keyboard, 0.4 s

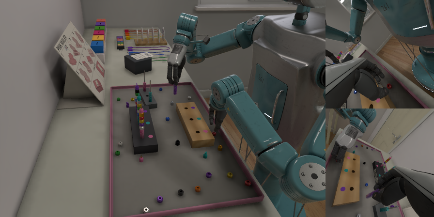R 60 404 838, 0 100 0, -50 0 -87, 5, tips 16 36 124, 24 56 125, 7 56 125. L 199 493 676, 0 100 0, 0 0 -100, 27, tips 15 -26 124, 24 -68 125, 6 -68 125. Base. Camera 547, 1 54 84, 100 -3 0

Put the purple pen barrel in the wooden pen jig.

R> d38 f25 s26 x5 L> x1
